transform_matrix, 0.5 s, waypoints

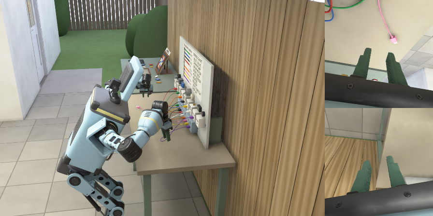R 411 -321 253, 20 8 -98, -37 93 0, 30. L 373 593 154, -1 50 -87, -100 0 0, 30. Base. Camera 156 -1918 1160, 13 90 -41, 99 -14 0
right matrix: -0.906 -0.373 0.198 0.411 -0.365 0.928 0.079 -0.321 -0.213 -0.001 -0.977 0.253; gripper: 0.030
left matrix: 0.000 -1.000 -0.005 0.373 -0.867 -0.002 0.499 0.593 -0.499 0.005 -0.867 0.154; gripper: 0.030
base: 0.000 0.000 0.000

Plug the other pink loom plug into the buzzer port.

right matrix: -0.906 -0.373 0.198 0.411 -0.365 0.928 0.078 -0.322 -0.213 -0.001 -0.977 0.253
left matrix: 0.276 -0.947 -0.166 0.334 -0.819 -0.323 0.475 0.637 -0.503 0.005 -0.864 0.135
